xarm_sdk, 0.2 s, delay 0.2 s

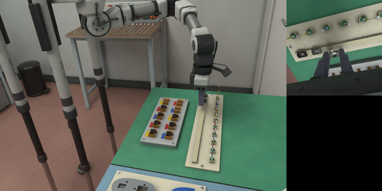R 693 -107 842, 0 1 -100, 0 -100 -1, 23. Base. Camera 752 -934 1346, -29 82 -50, 95 29 -8
arm.set_servo_cartesian([692.7, -106.6, 842.0, -179.6, -0.2, 0.0])
arm.set_gripper_position(181)
base.move(0.0, 0.0, 0.0)

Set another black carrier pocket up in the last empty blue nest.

arm.set_servo_cartesian([626.2, -139.0, 849.7, -179.6, -0.2, -0.1])
arm.set_gripper_position(150)
base.move(-0.2, 0.1, 0.0)
